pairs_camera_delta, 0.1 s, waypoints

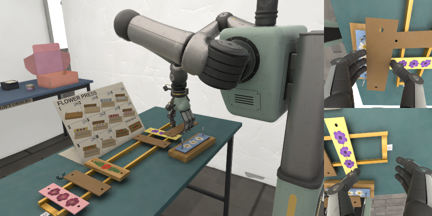R 90 16 1312, 5 94 34, 56 -31 77, 83, tips 0 -52 145, 23 50 146, 0 49 147, -23 50 146. L 83 86 1112, 5 95 30, -75 -16 64, 53, tips 0 37 145, 23 -35 147, 0 -34 147, -23 -34 147. Base. Camera 554, -3 -95 -32

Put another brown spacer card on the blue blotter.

R: position x=+0 y=+0 z=+0 grip=+1 thumb thumb_x=+0 thumb_y=+0 thumb_z=+0 index index_x=+0 index_y=+0 index_z=+0 middle middle_x=+0 middle_y=+1 middle_z=+0 ring ring_x=+0 ring_y=+0 ring_z=+0 | L: position x=+42 y=+5 z=-9 grip=-15 thumb thumb_x=+0 thumb_y=-11 thumb_z=-2 index index_x=+0 index_y=+6 index_z=-1 middle middle_x=+0 middle_y=+6 middle_z=-1 ring ring_x=+0 ring_y=+6 ring_z=-1 | base forward=-1 left=+0 turn_left=+0.0
